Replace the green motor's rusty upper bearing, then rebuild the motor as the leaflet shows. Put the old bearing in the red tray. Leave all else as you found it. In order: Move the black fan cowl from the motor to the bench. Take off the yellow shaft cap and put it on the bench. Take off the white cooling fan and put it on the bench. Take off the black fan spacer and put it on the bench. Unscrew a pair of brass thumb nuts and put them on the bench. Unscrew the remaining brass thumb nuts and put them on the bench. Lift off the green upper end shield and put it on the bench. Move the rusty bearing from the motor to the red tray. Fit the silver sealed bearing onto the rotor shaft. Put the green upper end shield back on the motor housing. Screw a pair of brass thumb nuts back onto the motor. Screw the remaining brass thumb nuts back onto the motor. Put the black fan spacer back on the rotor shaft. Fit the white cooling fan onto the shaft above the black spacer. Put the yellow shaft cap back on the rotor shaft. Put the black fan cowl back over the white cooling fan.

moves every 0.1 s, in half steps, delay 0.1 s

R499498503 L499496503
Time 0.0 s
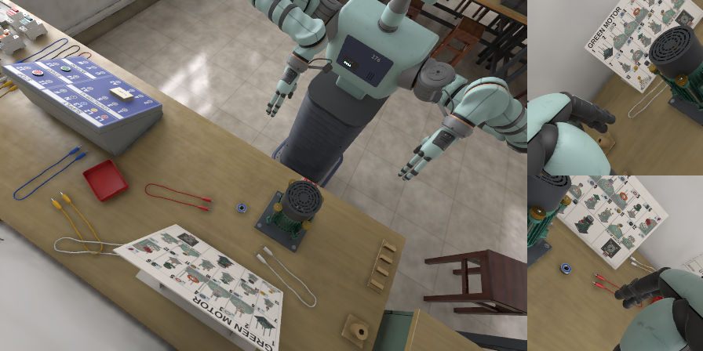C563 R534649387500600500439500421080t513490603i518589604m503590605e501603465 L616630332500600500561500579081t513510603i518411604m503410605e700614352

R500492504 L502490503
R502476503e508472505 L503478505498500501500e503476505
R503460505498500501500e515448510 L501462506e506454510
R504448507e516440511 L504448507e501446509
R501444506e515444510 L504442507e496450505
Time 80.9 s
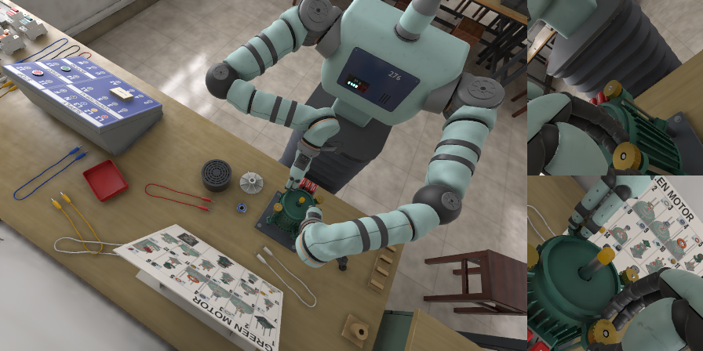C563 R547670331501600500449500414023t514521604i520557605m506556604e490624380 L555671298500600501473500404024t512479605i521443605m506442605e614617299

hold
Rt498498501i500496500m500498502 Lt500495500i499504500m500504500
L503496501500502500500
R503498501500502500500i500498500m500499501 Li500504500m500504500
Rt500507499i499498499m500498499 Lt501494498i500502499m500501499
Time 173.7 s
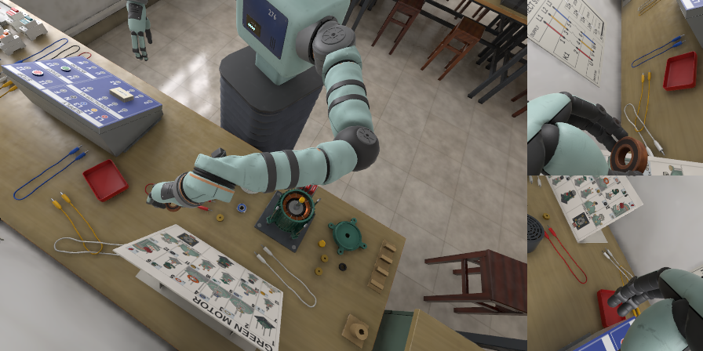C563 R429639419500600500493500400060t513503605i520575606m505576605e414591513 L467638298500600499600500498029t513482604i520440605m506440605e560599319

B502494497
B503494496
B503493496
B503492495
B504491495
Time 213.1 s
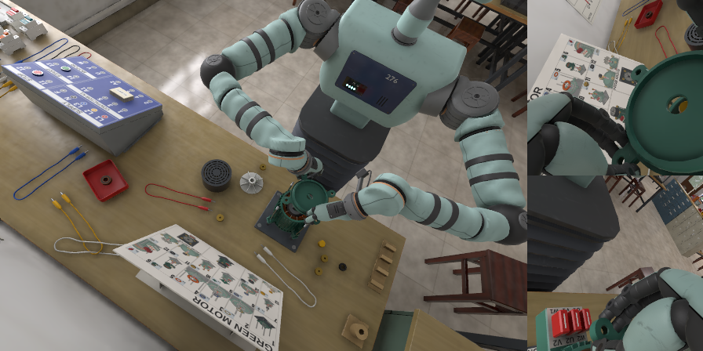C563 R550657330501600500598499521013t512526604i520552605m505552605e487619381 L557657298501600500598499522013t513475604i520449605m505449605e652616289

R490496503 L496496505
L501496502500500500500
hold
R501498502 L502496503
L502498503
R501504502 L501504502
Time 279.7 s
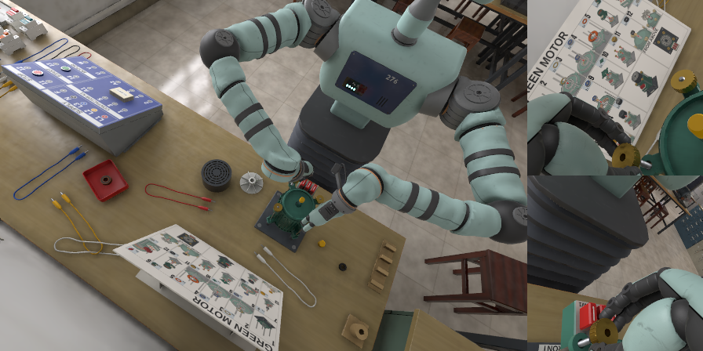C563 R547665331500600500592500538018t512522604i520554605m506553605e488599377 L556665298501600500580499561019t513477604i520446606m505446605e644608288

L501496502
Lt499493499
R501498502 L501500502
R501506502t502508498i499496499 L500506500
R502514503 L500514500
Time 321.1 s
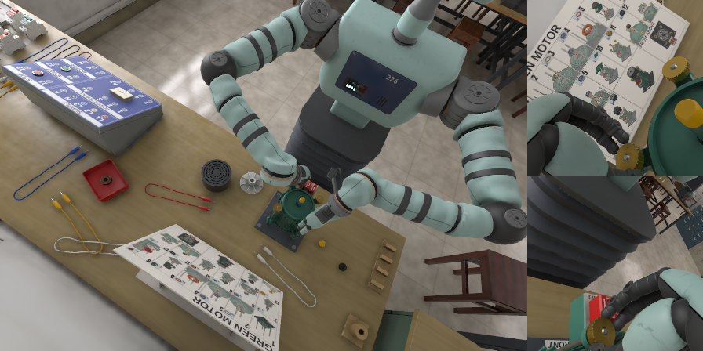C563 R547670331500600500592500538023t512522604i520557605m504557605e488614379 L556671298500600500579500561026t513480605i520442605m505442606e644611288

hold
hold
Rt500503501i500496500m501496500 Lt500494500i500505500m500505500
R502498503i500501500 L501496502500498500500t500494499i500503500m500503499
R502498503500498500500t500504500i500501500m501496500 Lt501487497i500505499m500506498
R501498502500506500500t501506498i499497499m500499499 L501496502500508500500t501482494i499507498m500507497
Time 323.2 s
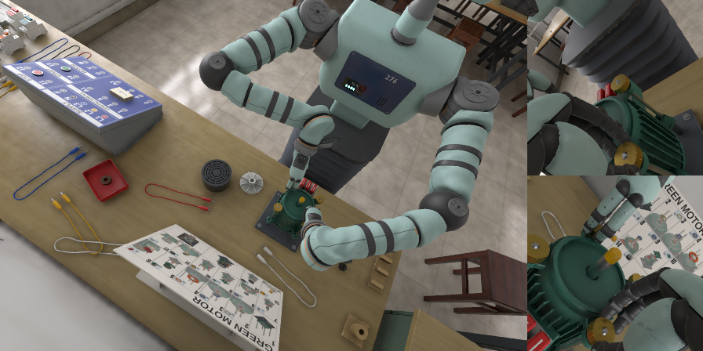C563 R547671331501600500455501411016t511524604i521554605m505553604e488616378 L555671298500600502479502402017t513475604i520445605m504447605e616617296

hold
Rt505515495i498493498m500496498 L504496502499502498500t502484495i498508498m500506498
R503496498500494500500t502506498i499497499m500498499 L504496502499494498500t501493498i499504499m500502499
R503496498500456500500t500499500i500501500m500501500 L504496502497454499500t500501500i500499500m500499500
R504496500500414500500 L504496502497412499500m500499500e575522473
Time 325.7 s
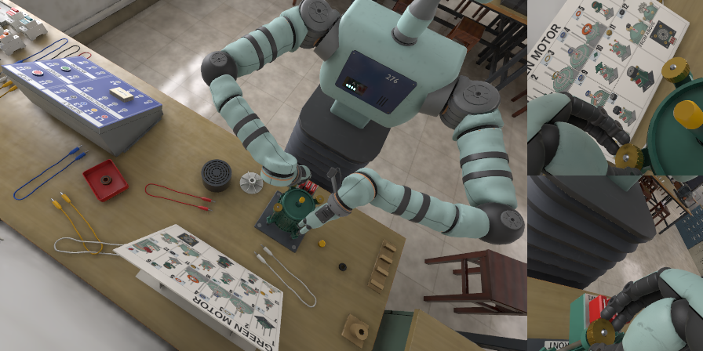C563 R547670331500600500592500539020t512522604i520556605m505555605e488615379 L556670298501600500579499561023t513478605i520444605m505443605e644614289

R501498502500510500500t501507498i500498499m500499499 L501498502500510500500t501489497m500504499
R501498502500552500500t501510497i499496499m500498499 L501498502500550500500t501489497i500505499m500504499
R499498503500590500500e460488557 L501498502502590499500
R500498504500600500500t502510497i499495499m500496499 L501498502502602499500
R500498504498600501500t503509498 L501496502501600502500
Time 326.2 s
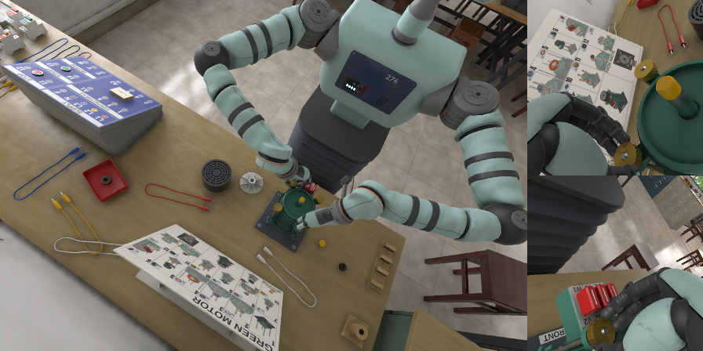C563 R547671331499600501600501493018t511524604i520556605m505555604e483613385 L556671298502600500598498519018t513476604i520445605m505445605e649613288

R502498503497598499500 L500496500501596502500
R502498503499594498500 L500496500501594502500
R503498505499596498500e493518519 L499496503504598502500
R505498504499600498500 L499496503503602501500
R504496502497604499500 L500496504501604502500
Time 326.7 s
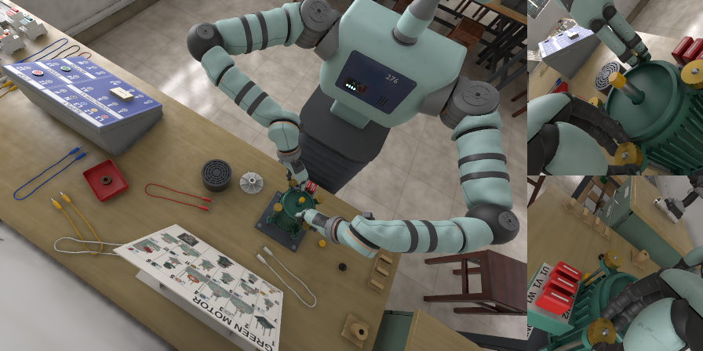C563 R547671331499600502554502416018t511524604i520555605m505554604e478608394 L556671298501600500574499432018t514475604i520444605m505445605e644616289

R504496502496608500500 L500496504500606500500
R504496502498610501500 L502496503500608500500
R503496501498610501500 L502496503500610500500
R504496500497584502500 L502496503499584498500
R504494500498538504500 L502496503498538497500t499491498
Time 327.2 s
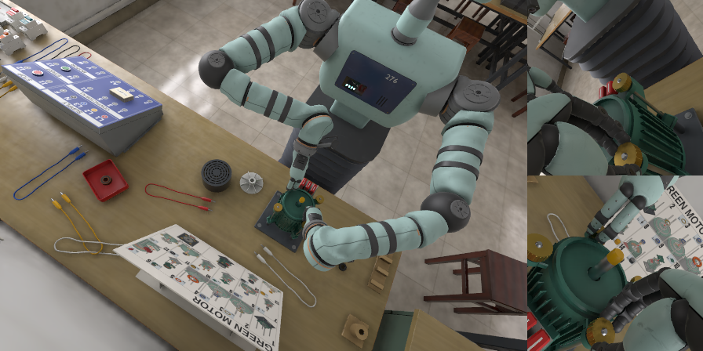C563 R547671331501600500458501409018t511524604i520555605m505554604e486616381 L555671298499600501483501402018t514475604i520444605m505445605e619618295

R504496500499510503500t505511498
L504496502497502499500
hold
hold
Rt503505499i500498500m500499500 L504496502500502500500t499495499i499502500m500502500
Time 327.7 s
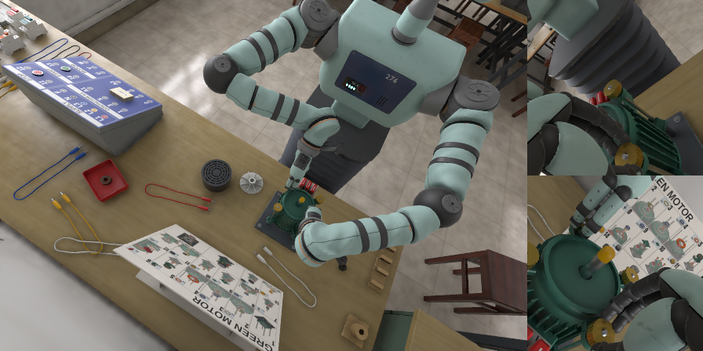C563 R547671331500600500449500414018t511524605i520555605m505554604e490615376 L555671298500600500473500404019t514476604i520445605m505445605e615617297

R503496501501494502500t499500500i500499500m500500501 L504496502500494500500t501500500i500501500m500501500
R503496501501456502500t500499500i500501500m500501500 L504496502500454500500t500501500i500499500m500499500
R504498500500414500500t500498500i500502500m500502500 L504496502500414500500t500501500i500498500m500498500e573506470
R503498501500396500500t500498500i500502500 L503496501500396500500t500501500i500497500m500497500
R499498503500392500500m500502500 L503498501500392500500i500498500
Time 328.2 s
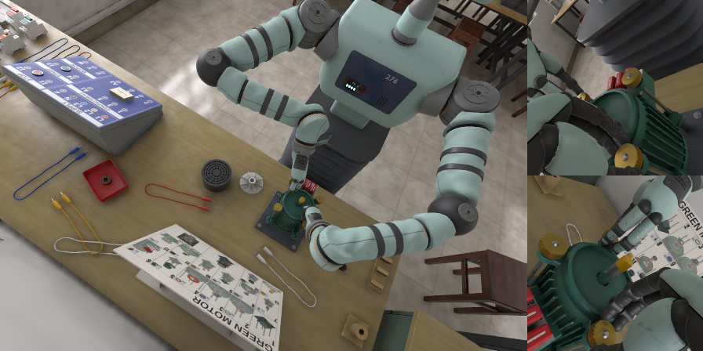C563 R547671331499600501491501400022t511521605i520556605m505556605e484617384 L556671298501600499517499401023t513478605i520443605m505444605e623618293

R499498503499392498500 L503496501499392503500m500499500
R501496502501394497500 L503496501499394503500
R500496500501398497500m500499500 L503498501499398503500t500501500e562466491
R498496497501402497500 L503498501499400503500
R499496498501404497500t501499500 L502498503501404502500
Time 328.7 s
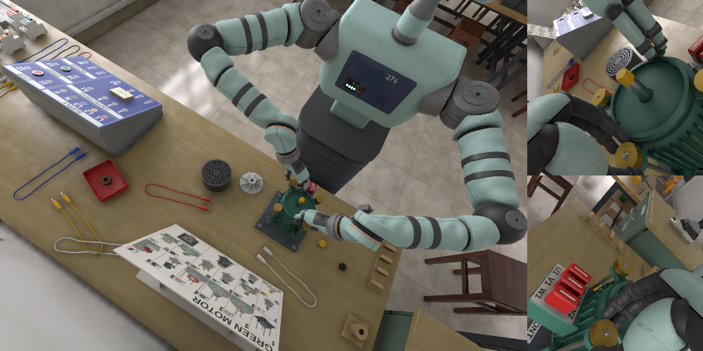C563 R547671331498600501579502439024t510520605i520557605m505557605e478609394 L556671298502600499592498462025t514479605i520442605m505442605e646614288

R503496501501404497500t501500500m500501500 L501496506501406502500e509486499
R504496502501402497500 L500496504498404501500t499500500e497522502
R502496503502398499500t501500500 L498496501498396501500
R503496501502414499500i500501500 L498494501498412504500
R503496501502456499500t501500500 L500494500496456505500
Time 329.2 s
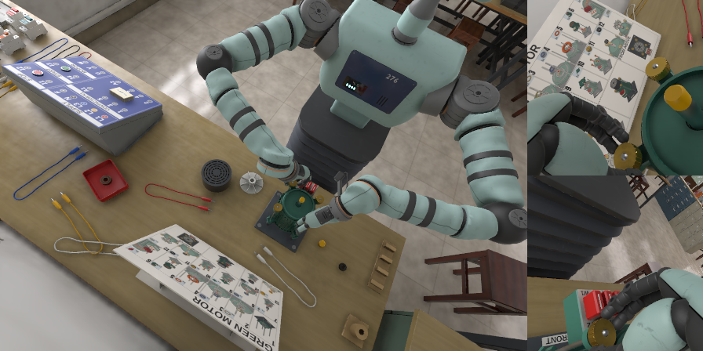C563 R547670331500600499596500527025t512520605i520558605m505558605e485614383 L556671298501600501586498551025t513479605i520442605m505442605e647612288

hold
hold
L500496504499500498500
hold
R501498502500498500500t500505500i500495500m500496501 Lt500495500i500505500m500504500
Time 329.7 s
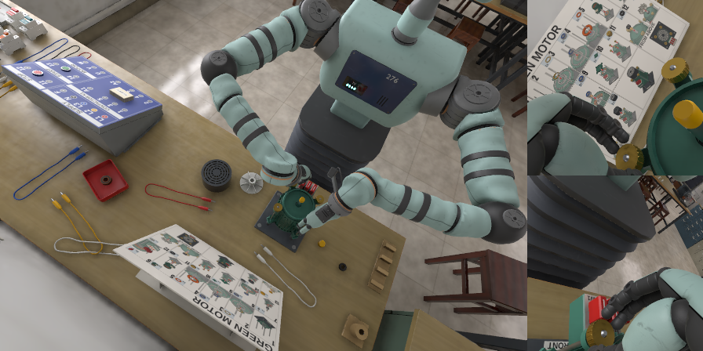C563 R547670331500600500593500538025t512520605i520559605m505558605e488614379 L556670298500600500579500561026t513480605i520442605m505442605e644613289

Rt501505499i500498500m500499500 L501498502t500495499i499502500m500502500
Rt500503500i500498500m500499500 L501498502500498500500t501491498i499504499m500503499
Ri500499500m500499500 Lt501488496i499503498m500504498
R499498503498520501500t501507498i500496499m500497499 L501498502500520500500t501489497
R499498503499564503500t501511497i499495498m500495498 L501498502502566499500t501489497i500504499m500504498
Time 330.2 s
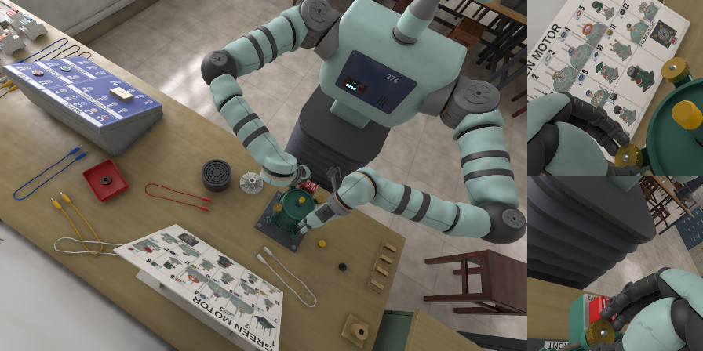C563 R547670331500600500593500537021t512522605i520556606m505555605e488614379 L556671298501600500580500560019t513476604i520445605m505445605e644613289

R501498502500594500500t501508498i499496499m500496499 L501498502502596499500m500504499
R501496502499602498500t502508498i499496499 L501496502500602500500t499490497
R499496503498600501500t503510498i499495499e471464545 L501496502501600502500t498491498i499505499
R499498503498596501500t503511497m500496498 L498496501501596502500
R503498505499594498500t504510497i499494498 L498496501501594502500
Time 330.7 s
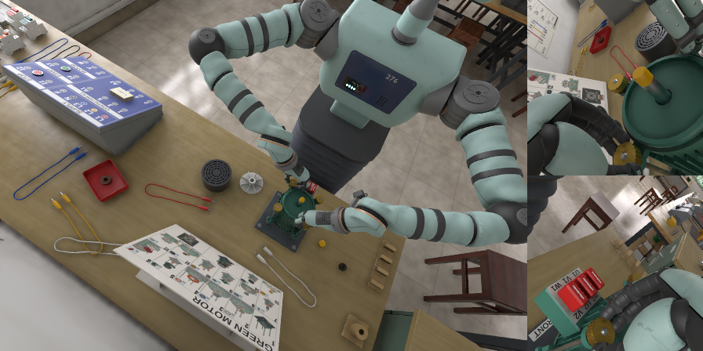C563 R547671331498600501588502452017t510525604i520555605m505554605e479609391 L556671298502600499597498477018t515475604i520444605m505445605e649610288

R503498505499596498500e495526515 L499496503503598501500
R502498503499600498500 L499496503503602501500
R502496503497606499500t508510498i499495499 L500496504503606501500
R504496502497610502500 L503496505502610499500t495491497
R503496501497610502500 L502496503500610500500
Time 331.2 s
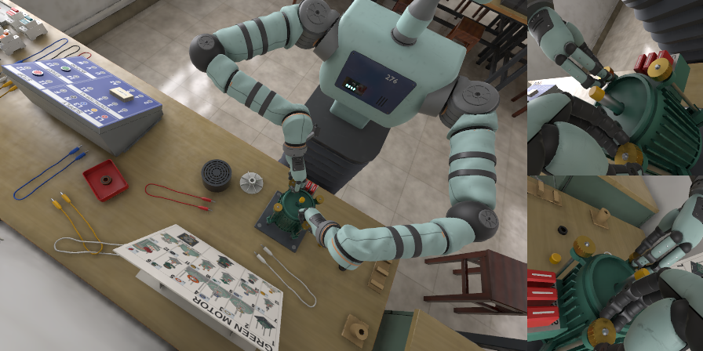C563 R547671331500600502511502401017t509525604i520555605m505554604e479614392 L556671298501600500536500407018t515476604i520444605m505445605e634618290

R504494500497606502500 L502496503500606500500
R504494500498572504500 L499496503500572500500
R503494498498528504500 L501498502499528498500
R502496499499506503500t508511497
Lt496495499i500502500m500501500
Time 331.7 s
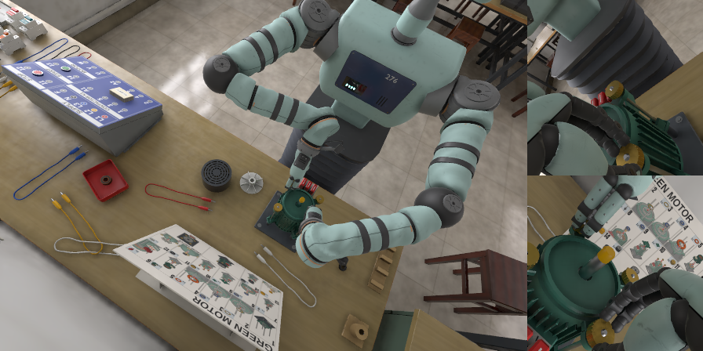C563 R547670331500600499450500414017t510524604i520554605m505554604e489615377 L555670298500600501474501404018t514475604i520445605m505446605e615617297

Rt508509498m500497499 Lt497496499
R503496498501500502500t503504500i499498500m500499500 Lt499498500i500501500
Rt499500500i500501500m500501500 Lt501500500i500500499m500500499
Rt500499500i500501500 Lt500501500i500499500m500499500
Rt500499500i500502500m500502500 Lt500501500i500498500m500498500
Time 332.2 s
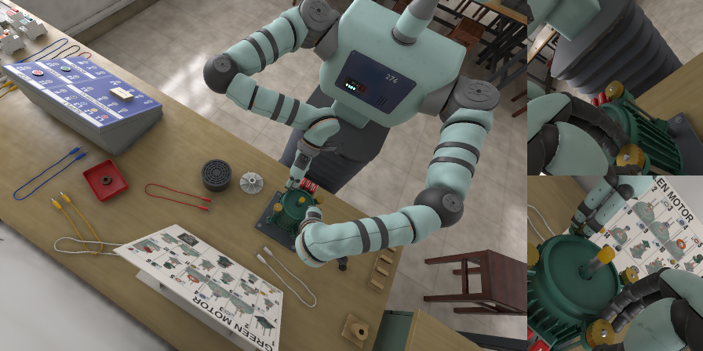C563 R547670331500600500450500414019t509522605i520555605m505554605e490615376 L555670298500600501474501404020t515477604i520444605m505446604e614617297

R503494501t501498500i500503500m500503500 L504488502t499502499i500497500m500497500
R501490502t501496500i500505500m500505500 L504474502t499504500i500495500m500494500
R501484502t503489500i500510500m500510501 L514474496499490498500t499510500i500490500m500489500
R502478503t503486500i500514500m500515501 L529484490499478498500t499515500i500485500m500485500
R497480507500498500500t502483500i500517500m500518501 L537492484499470498500t499518500i500483500m500483500
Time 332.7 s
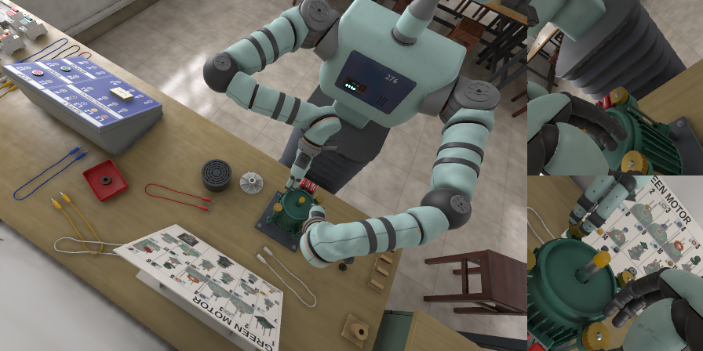C563 R547668331500600500449500414035t511515605i520564605m505563605e490614376 L557666297501600500479500402036t513484604i520436605m505436605e616615295

R488488512500494500500t501487500i500513500 L540496481500466496500
R478494518500488500500 L542500481500466496500
R471496522500484500500t501497500 L541500482500466496500e554498486
R466498525500484500500 L541502482502466496500e554496488
R464500526500484500500 L541504482502466496500
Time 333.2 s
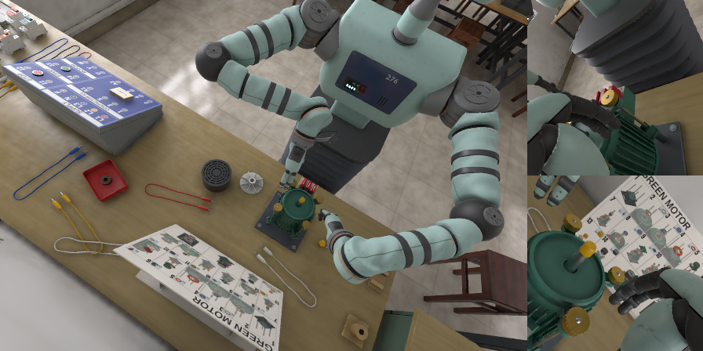C563 R542666335500600500458500409066t512500605i520579606m505578606e484613384 L568666291505600500512500401066t513500604i520421605m505422605e633614290

R468504524501482502500m500501500 L541506482501466497500
R468508524501482502500 L540508481501466497500
R470512523500484500500 L540510481502466496500
R469516521500484500500 L538512482502466496500
R470520520500482500500 L538514482502466496500
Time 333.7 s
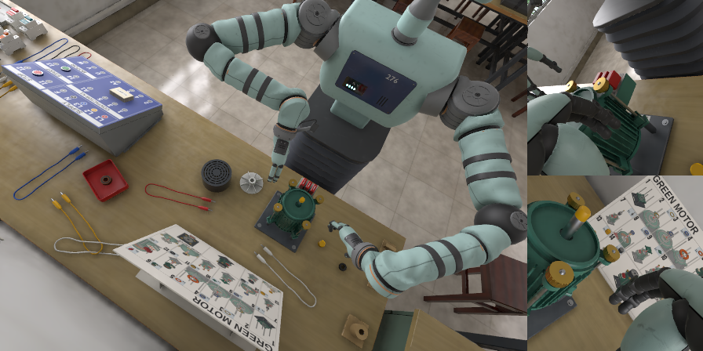C563 R532669341499600500474500403066t513500605i520579606m505579606e476614401 L579669286507600504544500410066t513500604i520421605m505422605e649615289

R475522520500482500500 L537518484502466496500
R476526519500484500500 L536522485501466497500
R478530518500484500500 L533522485501466497500
R481532514500482500500 L531526486503466498500
R484534512500482500500 L529530487503466498500
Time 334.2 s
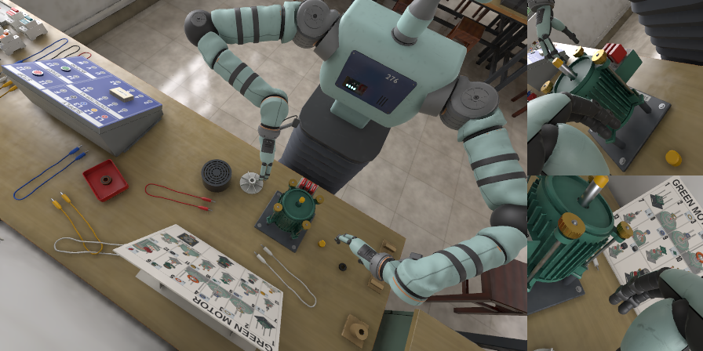C563 R525677346499600500491500400066t513500605i520579606m505579606e472615416 L589676281509599508571499430066t513500604i520421605m505422605e662617290

R486536511499484498500 L528530488502466496500
R487536510499484498500 L524532490502466499500
R490536511500482500500 L522534489502466499500e527508510
R494538509500482500500 L521536492503466498500e521508508
R494538506500484500500 L519538493502466499500e522512510
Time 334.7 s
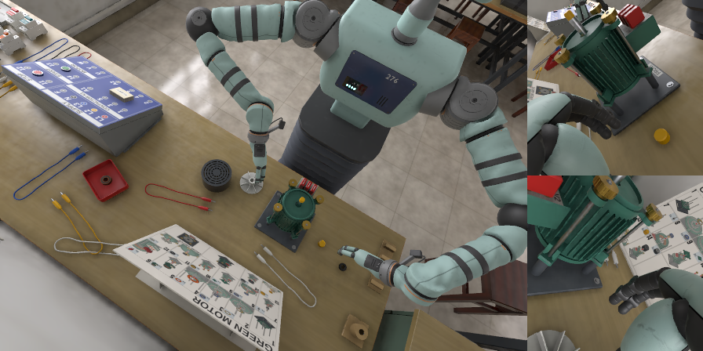C563 R521688348500600500508500400066t513500605i520579606m505579606e472617423 L596686278507599514590500457066t513500604i520421605m505422605e671619293

R494538506500484500500 L516540492502466499500
R496538505500482500500 L513540494502466499500
R498538504500482500500 L512540497503466501500
R498534504500484500500 L511540498503466501500
R498530504500486500500 L508542498503466501500
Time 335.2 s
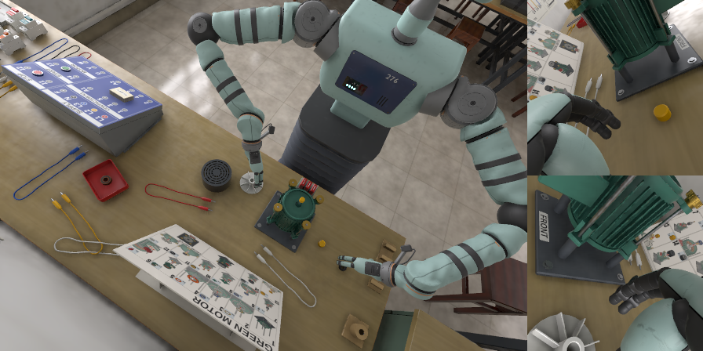C563 R520699349500600500525500403066t513500605i520579606m505579606e473621423 L599698276503598519599500489066t513500604i520421605m505422605e677623296

R499528503500488500500 L506542499503466501500
R499524503500490500500 L507542500503466501500
R499518503500492500500 L505538501503468501500
R501512502498494501500 L503534501503472501500
L501520502500482500500
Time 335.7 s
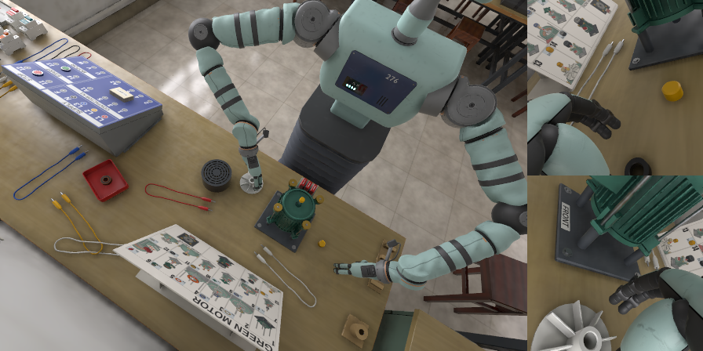C563 R519707349500600500534500406066t513500605i520579606m505579606e473623421 L601710275496597522598499521066t513500604i520421605m505422605e679628298

hold
hold
R501498502
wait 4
Lm500500501
Lt500502500i499498500m500509499
Lt500506500i496494500m499525490
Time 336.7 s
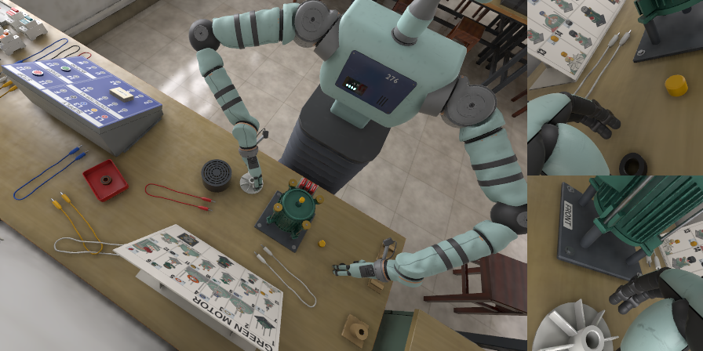C563 R520707349499600500535500406066t513500605i520579606m505579606e474624421 L601712275495597522597499526066t513500604i520421605m505422605e679629298

Lt500509499i494491499m499538470
Lt500508499i494493499m500531465
L499496503500498500500m501515473
hold
Lm500502494
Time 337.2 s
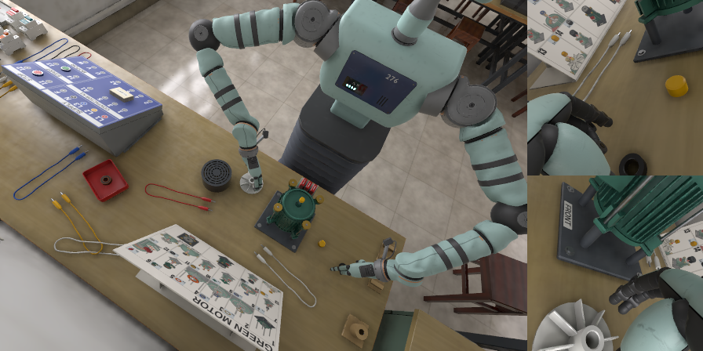C563 R520707349499600500535500406066t513500605i520579606m505579606e474624421 L600712275495597522596499526061t512510603i513411604m505463568e679629298

Lm500500495
Lt500492501i500504501
L500498500t500489498i500509500
L500500500t500486491i500511495
L501502502t500488487i500513488
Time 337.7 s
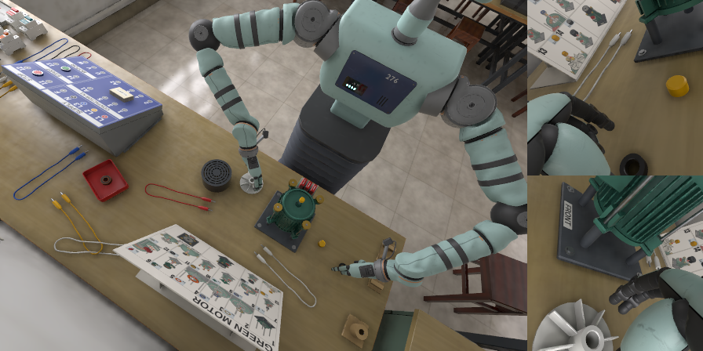C563 R520707349499600500535500406066t513500605i520579606m505579606e474624421 L600712275495597522596499526048t512501603i513419605m505463562e679629298

L501504502t500490489i500511488
L501506502t501490494i501510492
L501510502t500499500i500499500
L501512502t500495499i500505498m500500499e493510500
L501512502t500497499i500504499m500501500e493510500
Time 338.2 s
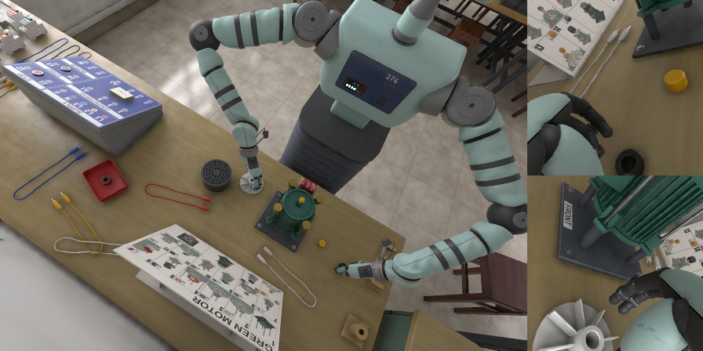C563 R520707349499600500535500406066t513500605i520579606m505579606e474624421 L600715275495597522596499526028t513488592i513432593m505463562e679631299

L498512501t500498499i500503498e492512502
L499512503t500501499i500501500m500500501e492512502
L501510502t500501500i500502500e495512503
L501506502t500496499i501506499m500500498e497510502
Lt500501500i500500499m501500500e497504499
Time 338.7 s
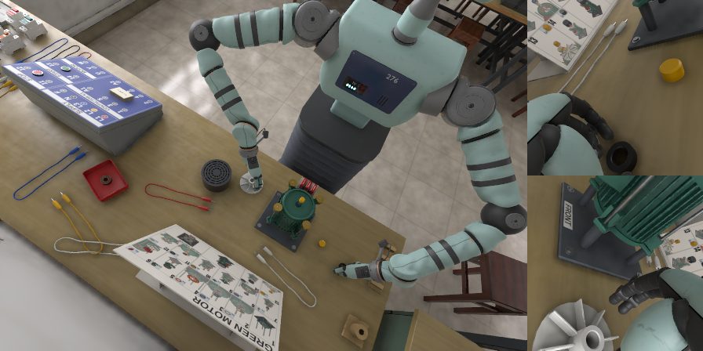C563 R520707349499600500535500406066t513500605i520579606m505579606e474624421 L600719275495597522596499526023t513486591i514437591m505463562e677634299

L501498502t501499500i500498500m500500501
Lm500500501
hold
L501498502t500497500i500504500
L501502502t501492500i501510500
Lt500494500i500503500
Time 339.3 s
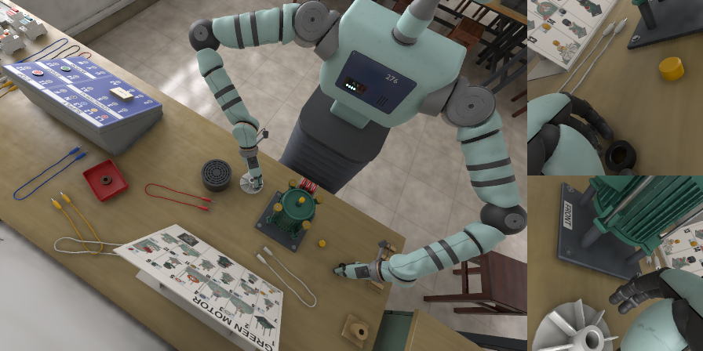C563 R520707349499600500535500406066t513500605i520579606m505579606e474624421 L600719275495597522596499526021t514484591i514438591m505464563e677634299

L499500503t500497499i500501499m500500498
Lt500498499i500501499m500500497
Lt500498499
Lm500500497
Lt500497499i500503499
Lm500500497
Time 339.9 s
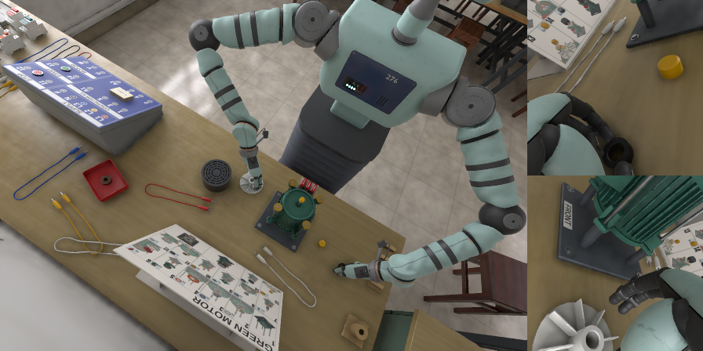C563 R520707349499600500535500406066t513500605i520579606m505579606e474624421 L600720275495597522596499526012t514478590i514443591m505463559e677635299

hold
L501492502m500500497
L501482502
L501468502501502502500m500499498
L501452502501504502500
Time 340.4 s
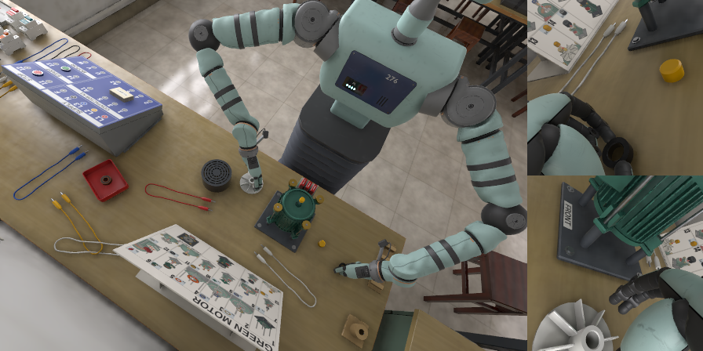C563 R520707349499600500535500406066t513500605i520579606m505579606e474624421 L600717275495597522597500526012t514477590i514443591m505463555e677633299

L499436503500506500500
L496422505500508500500e510446489
L492410507500510500500
L489402509500510500500
L487400513500510500500
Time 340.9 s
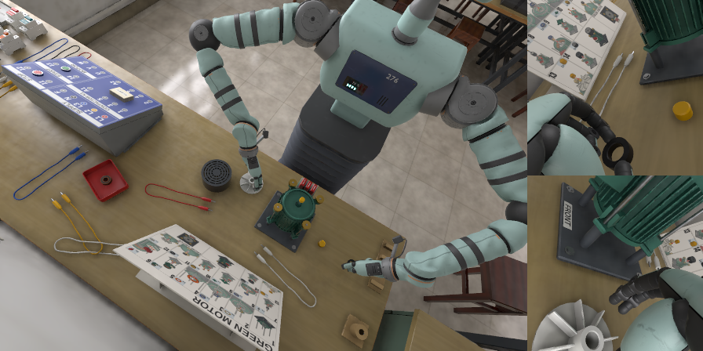C563 R520707349499600500535500406066t513500605i520579606m505579606e474624421 L599697276496598522598500520012t514477590i514443591m505462554e681621297

L481400519502510499500
L472400524503510501500
L465404531501510502500
L457412538500512500500e479458489
L447424544502512499500e467464485
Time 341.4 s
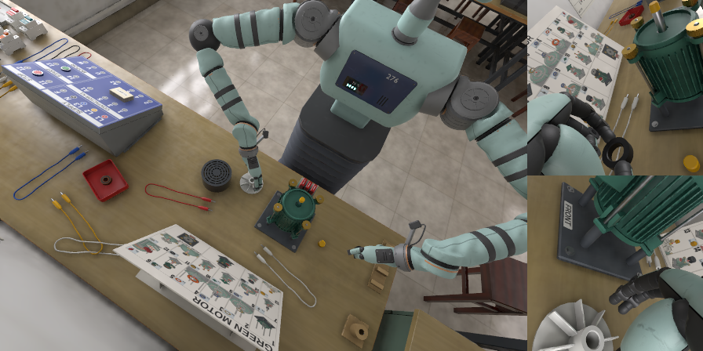C563 R520707349499600500535500406066t513500605i520579606m505579606e474624421 L592671282497598522599500510012t514477590i514443591m505462554e682607296

L437436550502510499500
L430452559500510500500
L425468562501510502500
L423482563501510502500
L424492564500510500500
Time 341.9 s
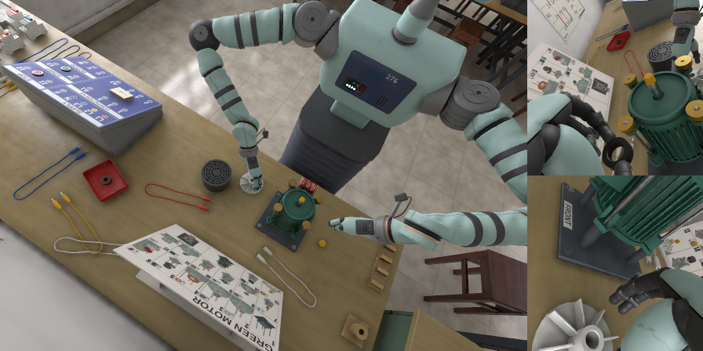C563 R519707349499600500535500406066t513500605i520579606m505579606e474624421 L573658297500597522600500500012t514477590i514443591m505462554e669601291

L426496563500510500500e422500487
L432498558501508502500e425500492
L443498549499506503500
L457502538499506503500
L475512524
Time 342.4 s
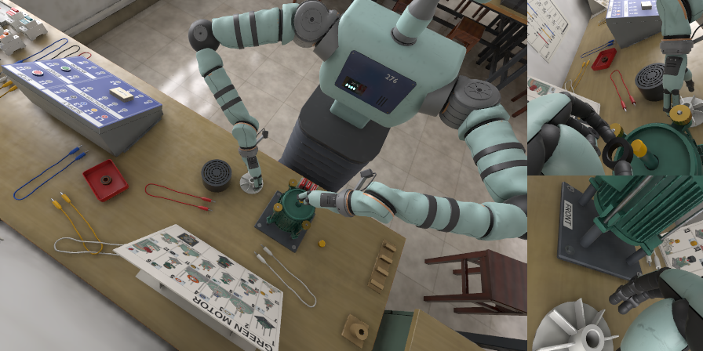C563 R519707349499600500535500406066t513500605i520579606m505579606e474624421 L554658312502597522600500492012t514477590i514443591m505462554e649601288

L489514513500502500500
L497508507500502500500
hold
hold
hold
hold
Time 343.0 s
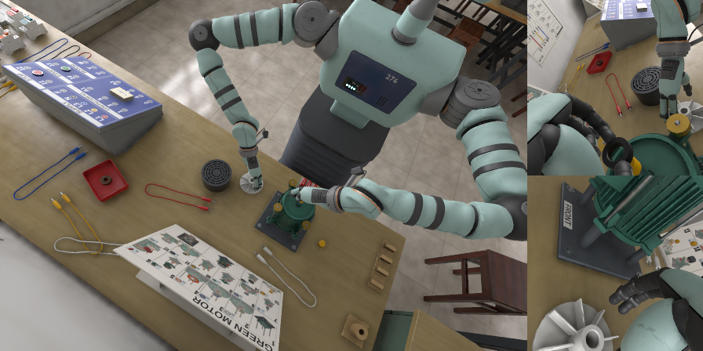C563 R519707349499600500535500406066t513500605i520579606m505579606e474624421 L551661315503597522600500490012t514477590i514443591m505462554e643603288

hold
L504498500
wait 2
L504506502
L507514503
L505512504
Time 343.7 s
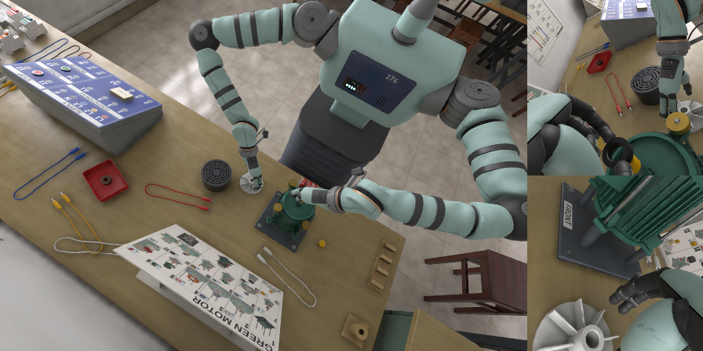C563 R519707349499600500535500406066t513500605i520579606m505579606e474624421 L551662314503597522600500490012t514477590i514443591m505462554e644603288

L504508502
L503506501
L501504502
L501506502
L503506501
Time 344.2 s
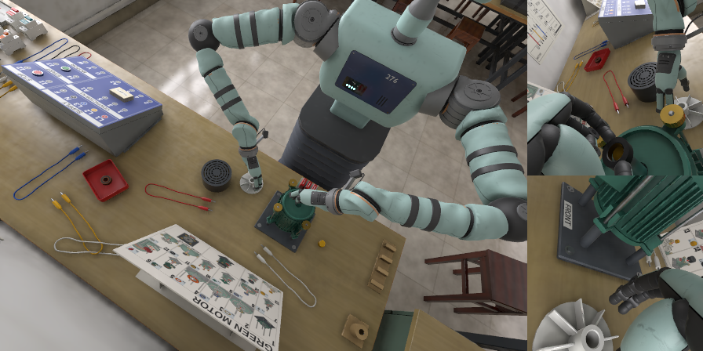C563 R519707349499600500535500406066t513500605i520579606m505579606e474624421 L552665315503597522600500490012t514477590i514443591m505462554e644605288

hold
hold
hold
L504510502
L504520502
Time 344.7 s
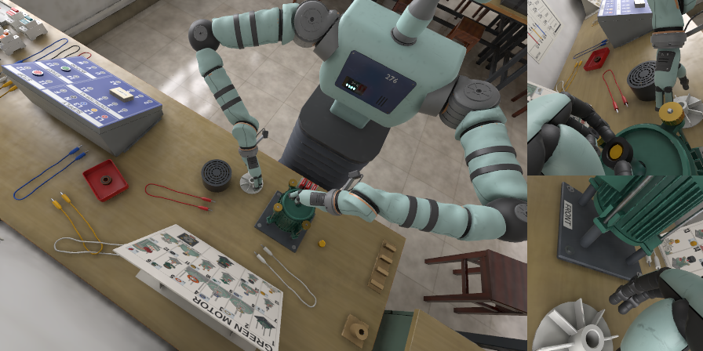C563 R519707349499600500535500406066t513500605i520579606m505579606e474624421 L552666315503597522600500490012t514477590i514443591m505462554e644606288

L503524501t501498500i501504499
L503524501
L504524502
L504522502i500504499
L504516502
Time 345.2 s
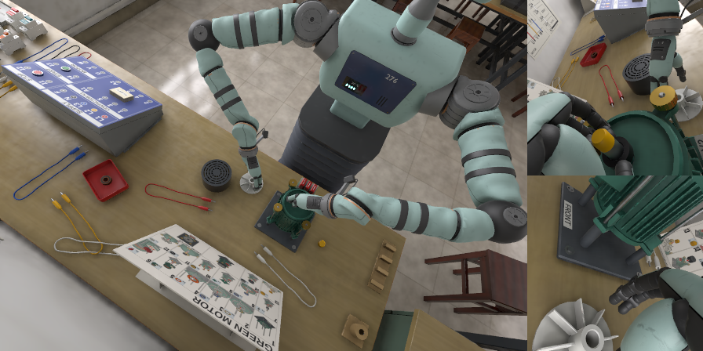C563 R519707349499600500535500406066t513500605i520579606m505579606e474624421 L552673315503597523600500490012t515477590i515443591m505462554e643610288

L503510501
hold
hold
hold
R501512502t500504500i500495500m500495500 Lt500499500i500502500
